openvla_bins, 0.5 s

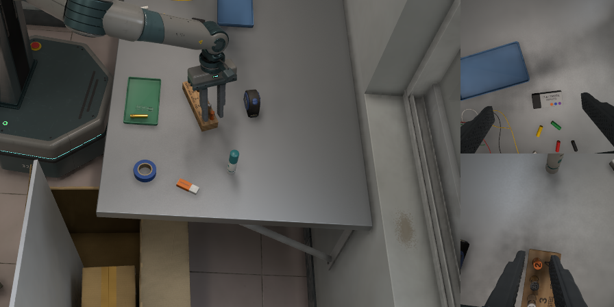R -51 -113 1852, -1 73 68, -92 26 -29, 36. L -21 -529 1907, -11 54 83, -12 83 -55, 128. Camera 1538, 11 -54 -83

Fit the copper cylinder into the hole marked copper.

128 128 129 127 129 128 0 128 128 128 128 128 128 255
